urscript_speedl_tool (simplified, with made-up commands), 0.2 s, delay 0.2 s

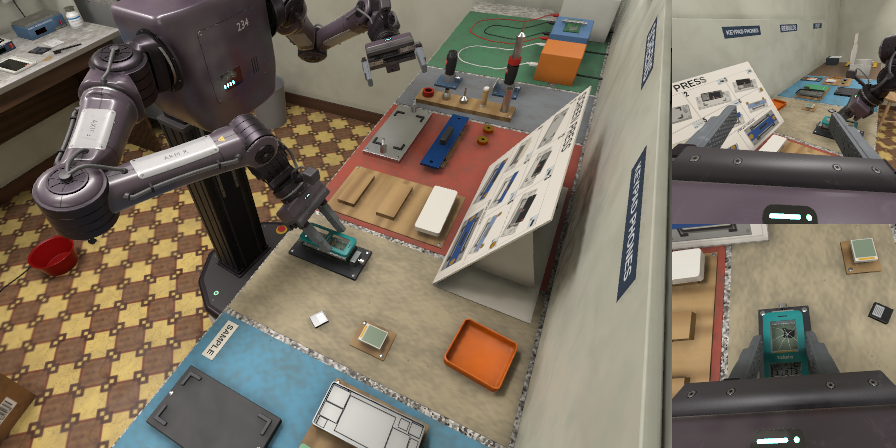R -49 648 574, 56 77 -31, -48 0 -88, 50. L 107 444 872, 6 7 -100, -98 19 -4, 110. Base. Camera 712, -5 73 68, 100 6 0

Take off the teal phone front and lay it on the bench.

right: speedl(in_tool([0.001, 0.002, -0.001, 0.00, 0.00, 0.00]), a=5)
right: rq_move(162)
left: speedl(in_tool([0.000, 0.000, 0.000, 0.00, 0.00, 0.00]), a=5)
left: rq_move(0)
set_base([0.000, 0.000, 0.00])
